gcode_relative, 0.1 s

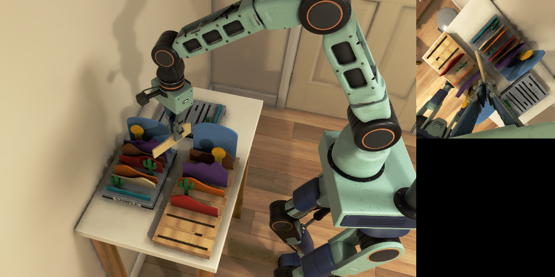R 522 -69 997, 0 1 -100, 73 -68 -1, 5. Base. Camera 414 662 1823, 1 -65 -76, -100 -3 0

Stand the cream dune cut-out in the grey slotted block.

G91 G1 X-3.6 Y-22.7 Z-0.7 A0.0 B0.1 C4.5 S0.0
